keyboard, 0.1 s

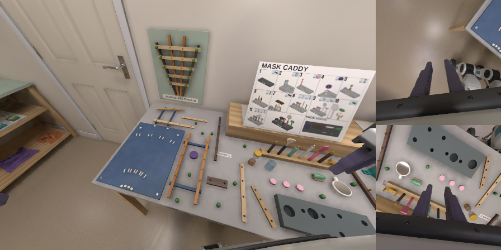R 472 366 176, 0 100 0, -100 0 -8, 30. L -483 350 79, 0 100 0, 87 0 49, 30. Base. Head -7 45. Camera 548, 0 71 71, 100 0 0

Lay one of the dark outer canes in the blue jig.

R> d20 f8 s9 e2
